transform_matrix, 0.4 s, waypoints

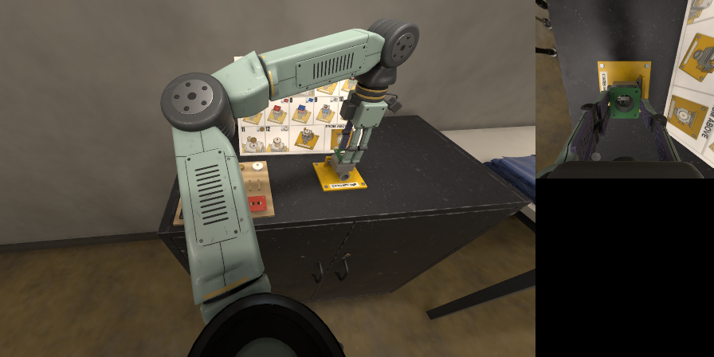R 667 -226 99, 1 1 -100, 100 8 1, 48. Camera 237 -1 422, 71 -1 -71, -2 -100 0
matrix: -0.082 0.997 0.013 0.667 0.997 0.082 0.013 -0.226 0.012 0.014 -1.000 0.099; gripper: 0.048

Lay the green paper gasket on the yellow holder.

matrix: -0.082 0.997 0.013 0.667 0.997 0.082 0.012 -0.226 0.011 0.014 -1.000 0.090; gripper: 0.045
